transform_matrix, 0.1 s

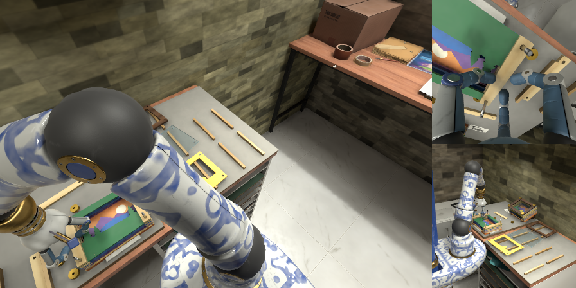R 364 301 71, 0 -2 -100, 0 100 -2, 27, tips 0 -24 133, 18 10 132, -18 10 132. Base. Camera 0 103 663, 50 -40 -77, -63 -78 0
matrix: -1.000 0.004 0.003 0.364 0.004 1.000 -0.020 0.301 -0.003 -0.020 -1.000 0.071; gripper: 0.027; thumb: 0.000 -0.024 0.133; index: 0.018 0.010 0.132; middle: -0.018 0.010 0.132
base: 0.000 0.000 0.000

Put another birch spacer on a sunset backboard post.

matrix: -1.000 0.004 0.003 0.364 0.004 1.000 -0.020 0.302 -0.003 -0.020 -1.000 0.076; gripper: 0.040; thumb: 0.000 -0.028 0.132; index: 0.024 0.014 0.132; middle: -0.024 0.014 0.132
